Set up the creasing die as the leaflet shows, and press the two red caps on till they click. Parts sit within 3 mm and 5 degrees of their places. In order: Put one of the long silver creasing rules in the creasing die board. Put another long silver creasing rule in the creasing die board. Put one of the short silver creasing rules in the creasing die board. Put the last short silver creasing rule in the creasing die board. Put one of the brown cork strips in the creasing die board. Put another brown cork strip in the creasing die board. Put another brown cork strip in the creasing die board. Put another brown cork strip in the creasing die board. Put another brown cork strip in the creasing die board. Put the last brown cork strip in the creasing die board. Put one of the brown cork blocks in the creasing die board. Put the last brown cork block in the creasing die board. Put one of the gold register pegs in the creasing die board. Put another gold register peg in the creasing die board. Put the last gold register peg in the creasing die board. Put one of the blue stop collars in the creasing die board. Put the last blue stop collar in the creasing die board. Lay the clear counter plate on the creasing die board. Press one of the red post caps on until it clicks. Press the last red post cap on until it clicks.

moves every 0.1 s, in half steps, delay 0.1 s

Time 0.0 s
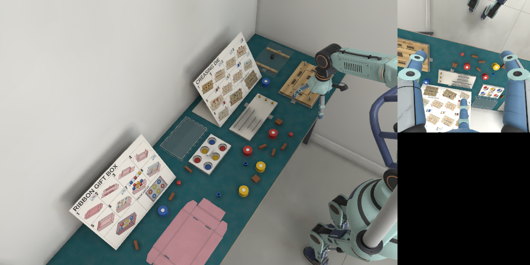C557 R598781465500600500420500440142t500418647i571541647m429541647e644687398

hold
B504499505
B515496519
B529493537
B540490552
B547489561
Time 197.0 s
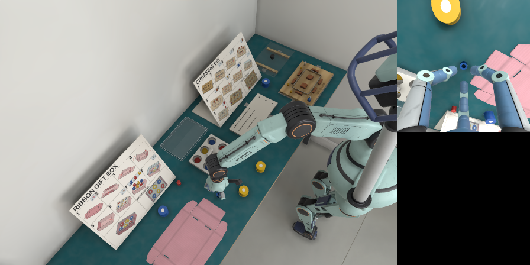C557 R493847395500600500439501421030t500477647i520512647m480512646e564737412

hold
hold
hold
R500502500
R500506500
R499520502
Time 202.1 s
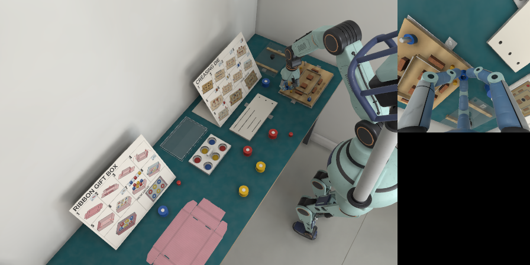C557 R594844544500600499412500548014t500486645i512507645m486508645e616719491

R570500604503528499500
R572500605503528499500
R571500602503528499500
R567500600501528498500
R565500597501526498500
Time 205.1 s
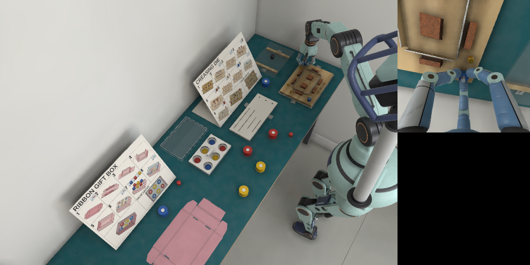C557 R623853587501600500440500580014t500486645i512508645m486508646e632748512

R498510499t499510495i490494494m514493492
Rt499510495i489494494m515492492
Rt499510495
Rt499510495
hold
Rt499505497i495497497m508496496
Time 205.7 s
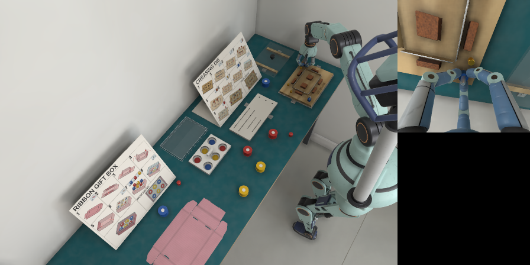C557 R623854587501600500440500580014t500486645i512508645m486508646e632749512

Rt500499500i499500500m501500500
Rt500498500i502501500m498501500
Rt500497500i503502500m498502500
R500500500
Ri502501500
hold
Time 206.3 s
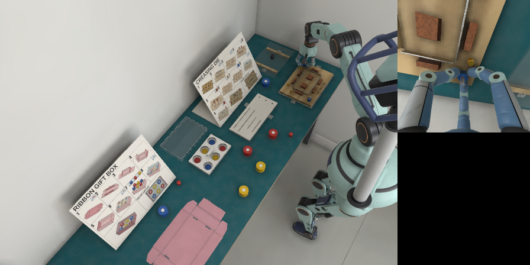C557 R623854587501600500440500580021t500482645i515510645m483511646e631749512

R500498500t500499500i502501500
R500486500t500498501i503501501m499500500
R500470500t500497502
R493450496500494500500t500493502i506503501m495502501
R480430490500486500500t500494501
R458418476500474500500
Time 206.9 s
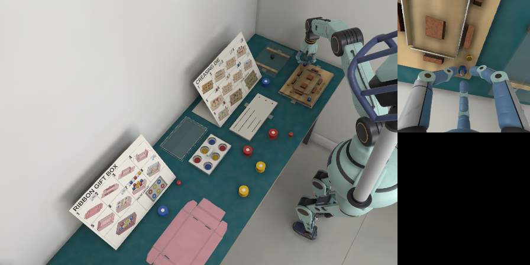C557 R621844586500600501436500577031t500476647i520512646m480512646e631741509

R433416463500458500500t500498500m498501500
R413428455498444499500
R401448448498436499500
R393468445498430499500
R394486443497430501500
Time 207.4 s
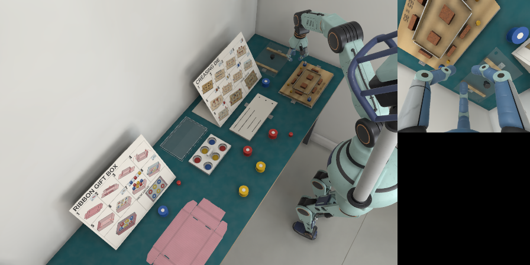C557 R598827574501600501406500534035t500474647i522513647m478513647e620727498

R396496444497432501500
R401500448498436499500
R413500455500444500500
R434500466499458502500
R459500479499472502500
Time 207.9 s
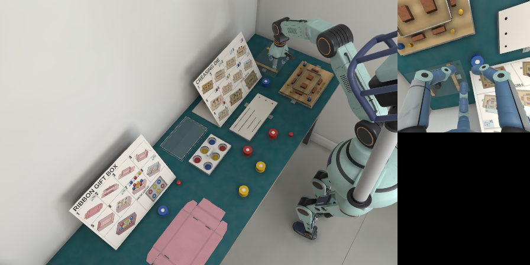C557 R573827561500600500402500480035t500474647i522513647m478513647e609725492

R480500490
R495500497500496500500
hold
R500500500
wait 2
B500499500
B501494500
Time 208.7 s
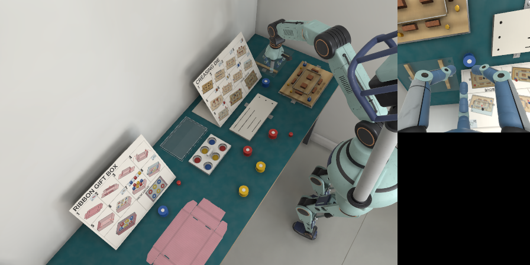C557 R571827560500600500403500474035t500474647i522513647m478513647e608725491

B501488500
B502482501
B502477501
B502472501
B503469501
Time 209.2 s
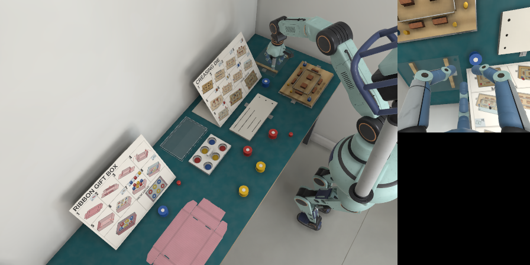C557 R575827567500600500403500474035t500474647i522513647m478513647e613725500

B504466501
B504465501
B503465501
B503466501
B503468501
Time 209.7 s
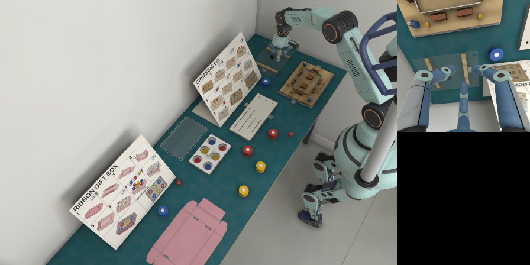C557 R584827583500600500404500473035t500474647i522513647m478513647e622725516

B503472501
B502476501
B502481501
B501486500
B501492500
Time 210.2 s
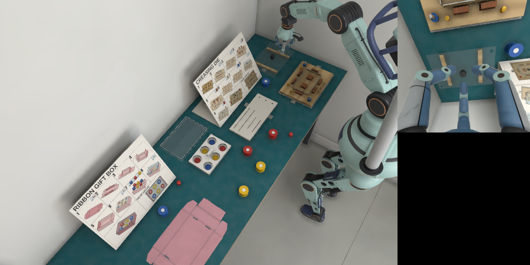C557 R591827594500600500404500473035t500474647i522513647m478513647e628725526

hold
hold
hold
hold
hold
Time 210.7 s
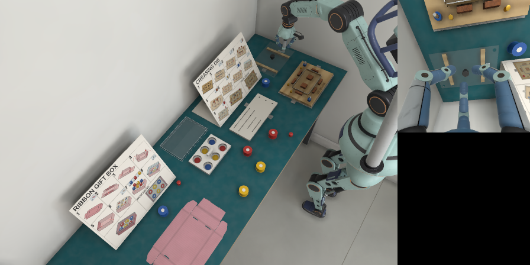C557 R591827595500600500404500473035t500474647i522513647m478513647e628725527

R499500502
R494502503
R480510512
R467522524
R457542532
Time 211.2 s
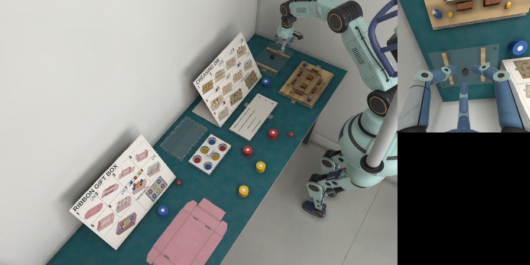C557 R588828597500600500404500473035t500474647i522513647m478513647e626730529

R450556535
R463552528
R478542516
R490524506
hold
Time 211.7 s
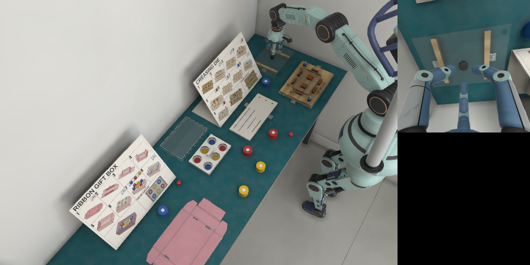C557 R579840604501600500404501473035t500474647i522513647m478513647e621747535

R500502500
hold
hold
R500498500
hold
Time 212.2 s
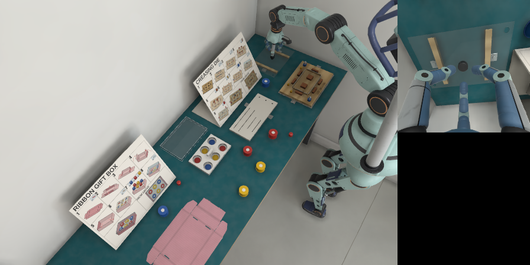C557 R579841604500600500404500473035t500474647i522513647m478513647e621747535

hold
R500502500
R500508500
R502520501
R501534503
R499540502
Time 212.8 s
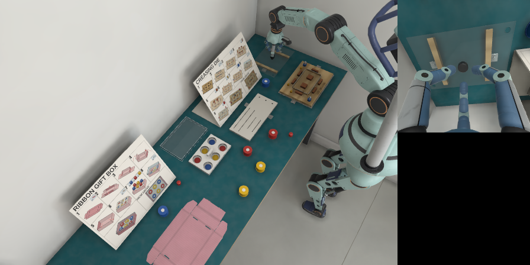C557 R579844604500600500404500473035t500474647i522513647m478513647e621749535

R500540500t500506500i496497500m504498500
R500526500
R500512500t500506500i496497500m504498500
R500502500t500506500i495497500m504497500
Rt500501500i495498500m504497500
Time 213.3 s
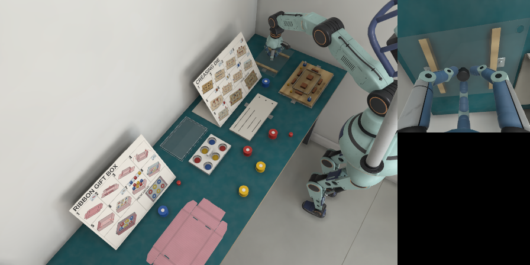C557 R579851604500600500404500473025t500480647i518510647m482511647e620753536

Ri495498500m504497500
Rt500502499i499500499m501499499
Rt500512495i489494494m511494494
Rt500520490i479488486m522488486
Rt500525486i472484480m529484480
R500498500
R500492500t500523487
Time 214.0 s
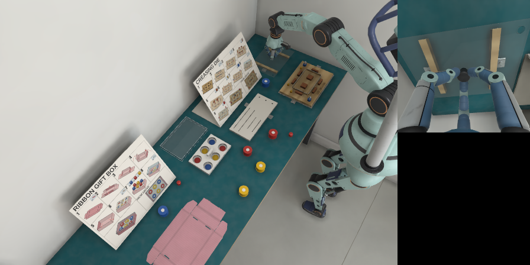C557 R579851604500600500404500473018t500484646i514508646m485509646e620753536

R500476500
R503462499m527483480
R511454497
R524454492
R547468484
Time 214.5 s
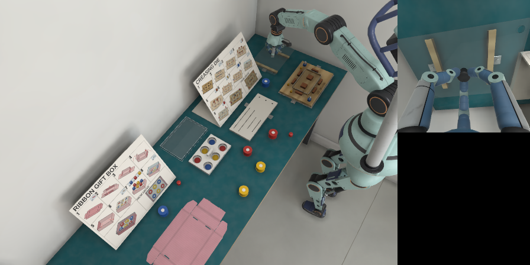C557 R581843604500600500404500473018t500484646i514508646m485509646e622744535

R569486475
R581494465
R581496456
R576498449
R571498442
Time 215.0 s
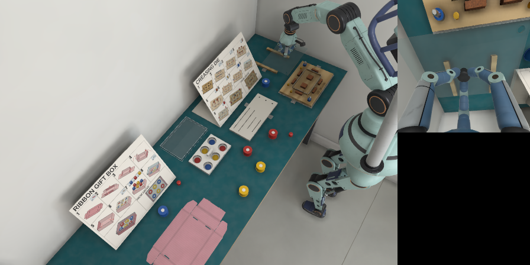C557 R600840595500600501404500473018t500484646i514508646m485509646e631726529

R565498435
R557498428
R549498424
R540498419
R533498414
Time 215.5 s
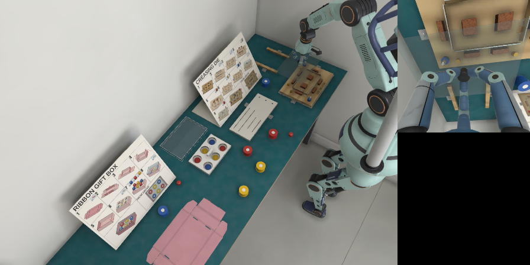C557 R615840576500600501404500473018t500484646i514508646m485509646e638712520

R525498412
R516498425
R511498445
R505498469497500501500
R502498488
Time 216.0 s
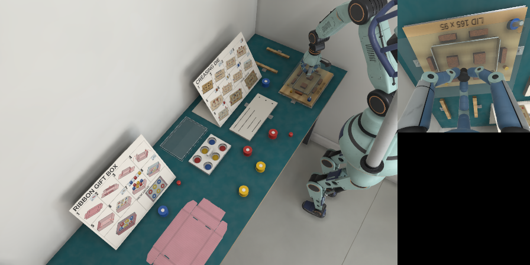C557 R621840557500600501404500473018t500484646i514508646m485509646e639704512

hold
hold
hold
R498500499
R501504498501500498500
R501506498
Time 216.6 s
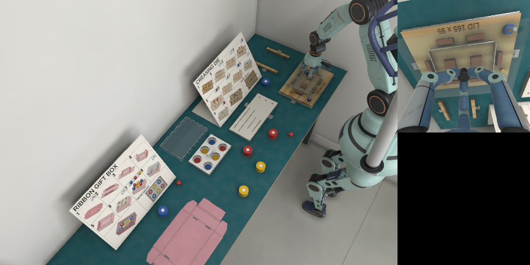C557 R621840556500600500404500473018t500484646i514508646m485509646e639705512

R501506498
R500506500
R502508501
R502508501
R500508500
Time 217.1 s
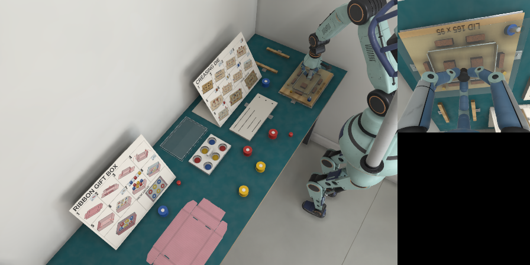C557 R621843556501600500404501473018t500484646i514508646m485509646e638706514

R500510500
R500510500
R500510500
R500508500
R500508500
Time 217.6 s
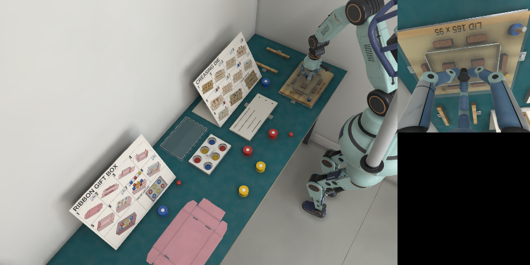C557 R621846556501600500404501473018t500484646i514508646m485509646e637708515

hold
hold
R500498500
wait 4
Rt500522488i474484481m527482480
R499500497t500512495i486491492m515490492
Rt500501500i499500500m501500500
Rt500498500i502501500m498501500
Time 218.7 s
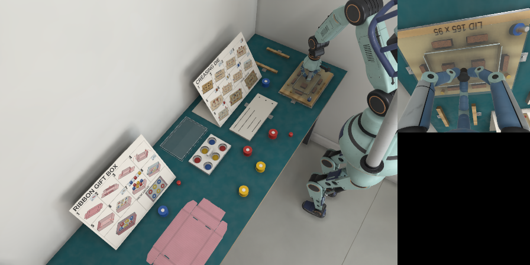C557 R621846556500600500404501473018t500483647i514508646m484509646e637708516

Rt500496500i503502500m497502500
R500502500t500496499i504502499m497502499
Ri503502500
Rm499501500
Rt500499500i502501500
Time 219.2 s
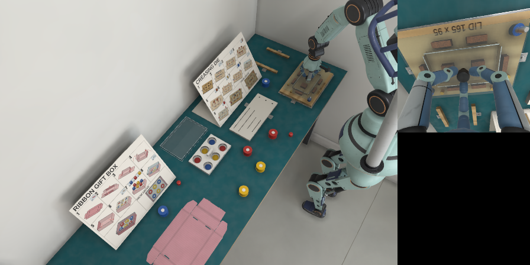C557 R621847556501600500404501473029t500478646i519511646m480512646e637708516

R500498500t500499501i502501501
R500496500t500499500m499500500
R500488500t500499500
R499476497
R496470487500498500500
R487474469500492500500
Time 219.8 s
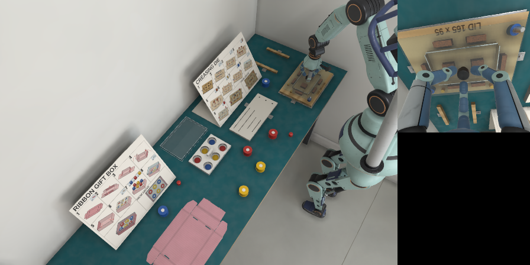C557 R621843555500600500404501473031t500476646i520512647m479512646e638705512

R476482442500482500500m501500500
R465492412500472500500
R455498391500466500500
R451500382500464500500
R451500382498464499500
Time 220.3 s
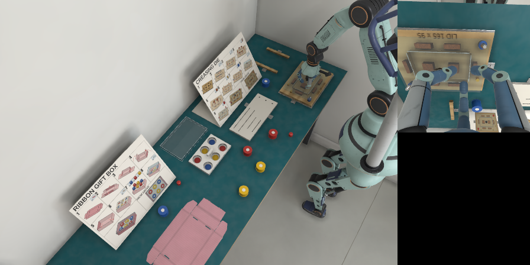C557 R612840534501600501412501452031t500476646i520512647m480512646e634699499

R450500379497462501500
R450500379497462501500
R451500378497462501500
R450500379497462501500
R451500378497462501500
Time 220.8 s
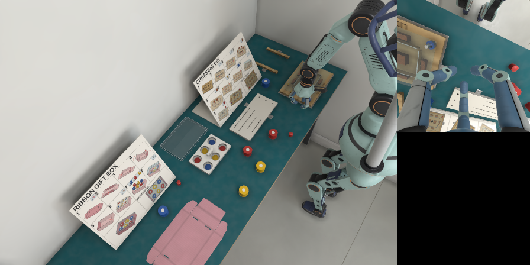C557 R599840501501600501434501425031t500476646i520512647m480512646e627696484

R452506383497464501500
R458518395497468501500
R465528416497474501500
R476534447497484501500
R487530473497492501500
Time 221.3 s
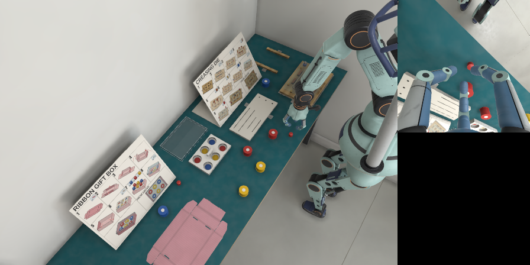C557 R588844475500600501459501409031t500476646i520512647m480512646e617700473

R496516491
R499506497
R500502500
hold
hold
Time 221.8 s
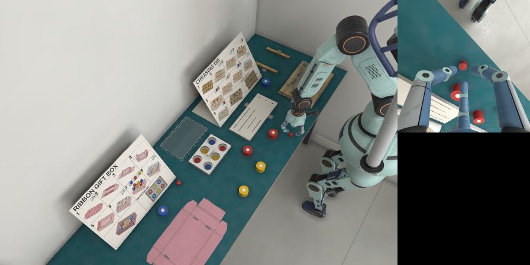C557 R587847472500600500461500408031t500476646i520512647m480512646e615702473

R500502500
R500506500
R499520502
R499534502
R497540501
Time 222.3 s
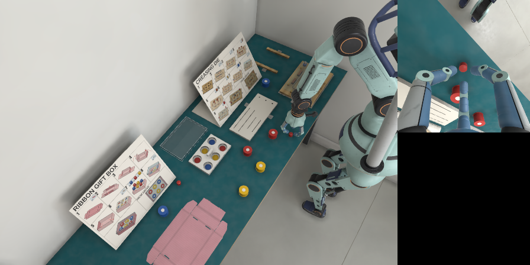C557 R587851473500600500461500408031t500476646i520512647m480512646e611705473

R500540500t500504501i495497500m503498501
R500526500
R500510500t500505500i495497500m504498500
R500502500t500506500i495497500m505497500
Rt500506500i495497500m505497500
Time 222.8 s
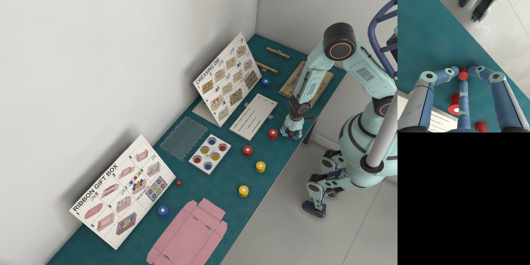C557 R587857473500600500461500408020t500482647i515509647m484509647e606709474

Rt500506500i495497500m505497500
Rt500504498i495497497m505497497
Rt500512493i485491490m515491491
Rt500519489i477486483m523487484
Rt500521488i475485482m525486482
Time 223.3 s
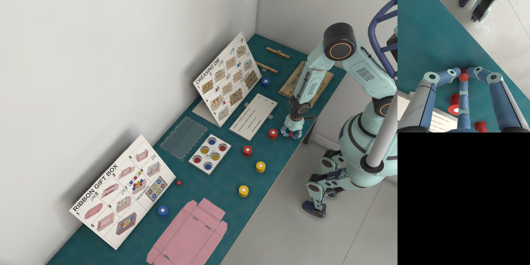C557 R587857473500600500461500408013t500485646i512507646m487508646e606709474

R500498500i475486482m525485482
R499494502t500520488
R501482503i474488483
R503468506500504500500
R514456521500514500500
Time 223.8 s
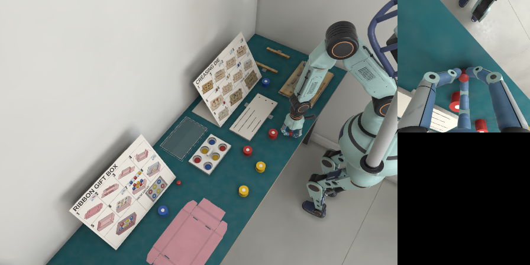C557 R587853473500600500459500409012t500486646i512506646m488509646e609706474

R525450538500528500500
R538460562500546500500
R550476582500560500500
R557490595500568500500i474489483m524483483
R560496601500572500500
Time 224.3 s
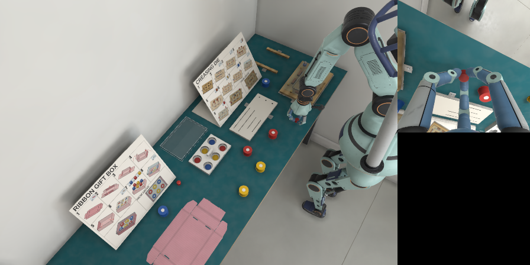C557 R598844491499600500424499435012t500486646i512506646m487508646e623699483

R562500602501572498500
R562500602501572498500
R559500598501572498500
R555500589501566498500
R544502572501552498500
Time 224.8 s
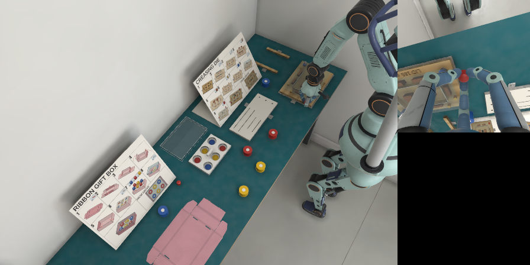C557 R614844517499600499400499496012t500486646i512506646m487508646e632699497

R531502550503536499500t500519489i474489483m525483481
R517502527503520499500
R507500513501508498500
hold
hold
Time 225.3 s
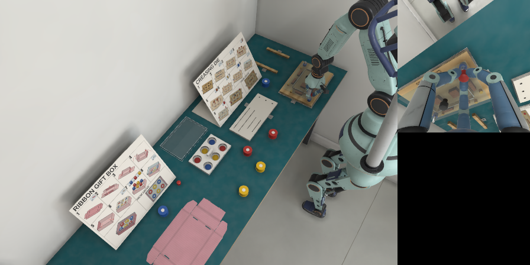C557 R618844524500600500401500514012t500486646i512507646m487508646e634699501

hold
R501502498
R501504498
R501504498
R503504499
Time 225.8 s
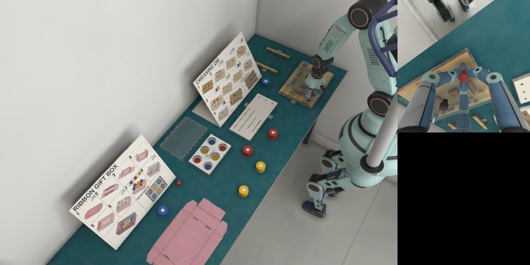C557 R619845524500600500401500514012t500486646i512507646m487508646e634700501

R503506499
R501510498502500501500
R501512498
R500512500
R500510500i475490483m525483481
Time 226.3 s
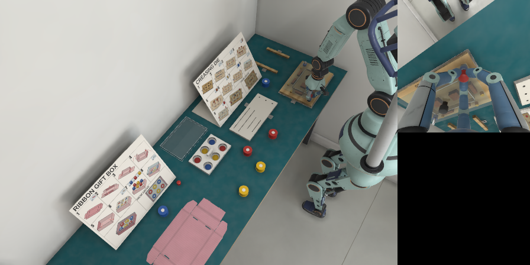C557 R619848524500600501401500514012t500486646i511507646m486508646e633701503

R498506499
R498504499
R500502500
hold
hold
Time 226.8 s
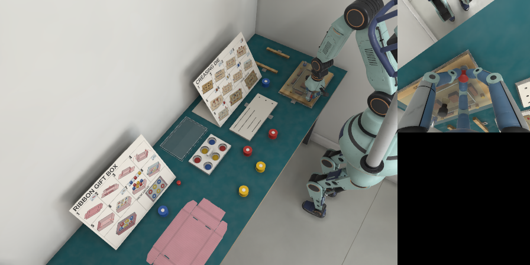C557 R619849524500600501401500514012t500486646i510507645m485507646e632702503

R500502500i476489485m527484481
R500504500
R500506500
R500508500
R500510500
R498514499
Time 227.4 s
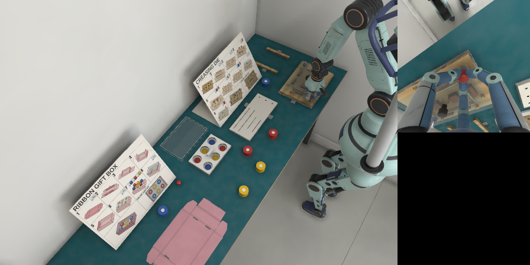C557 R619849524500600501401500514012t500487646i510507646m486507646e632703504

hold
R500512500t500519489i477485483m527486482
hold
hold
R500506500t500510495i487493492m514492492
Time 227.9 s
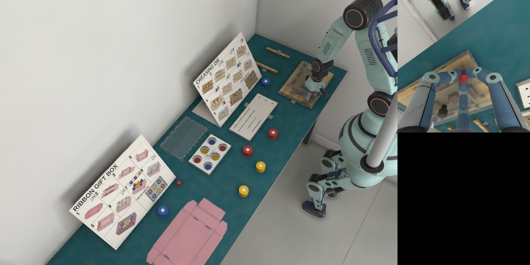C557 R619849524500600501401499514012t500487645i511506645m486507646e632703504

R500502500t500501500i499501500m500499500
R500502500t500498500i501502500m498501500
Rt500496500i503502500m497501500
Rm497501500
Ri502501500
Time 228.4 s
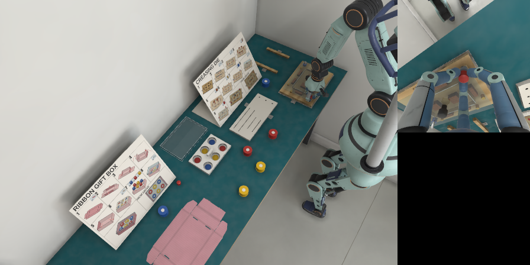C557 R619849524500600501401500514019t500482646i514509646m483509646e632703504

hold
R500500500
R500498500m497501501
R498494499
R498478499t500499500i502501500m500501500
R496460498500498500500t500496501i505502501m499502500
R486438488500492500500t500495501
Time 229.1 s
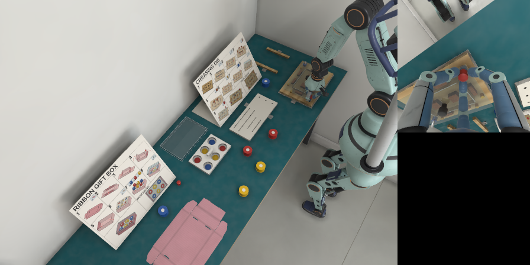C557 R619846524500600501401500514023t500481646i515510646m481510647e634699500

R471422478500486500500
R446424461498476499500i502501500
R422440446498466499500
R405460435500458500500
R399480430500456500500
